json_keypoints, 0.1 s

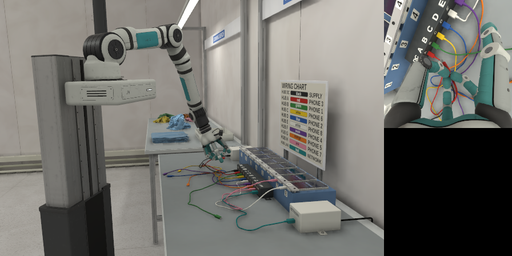R 370 508 954, 45 -1 -90, -90 2 -45, 6, tips 0 -9 130, 94 -30 143, 9 9 133, -9 8 133, -93 -30 143. Base. Camera 677 -1050 1366, -27 95 -16, 96 27 -3
{"arm": {"points": [316.6, 509.6, 1061.8, 381.8, 508.2, 960.2, 358.4, 508.7, 948.6], "thumb": [0.0, -8.6, 129.9], "index": [93.8, -30.1, 143.3], "middle": [8.7, 8.7, 132.7], "ring": [-8.9, 8.4, 132.6], "little": [-93.0, -30.3, 142.7]}, "base": [0.0, 0.0, 0.000]}

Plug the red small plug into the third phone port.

{"arm": {"points": [327.6, 514.0, 1061.9, 390.7, 525.4, 960.0, 373.2, 522.3, 950.8], "thumb": [0.0, -9.1, 130.3], "index": [94.6, -30.4, 142.5], "middle": [4.9, 7.2, 130.5], "ring": [-5.1, 7.1, 130.4], "little": [-93.8, -30.5, 142.7]}, "base": [0.0, 0.2, 0.000]}
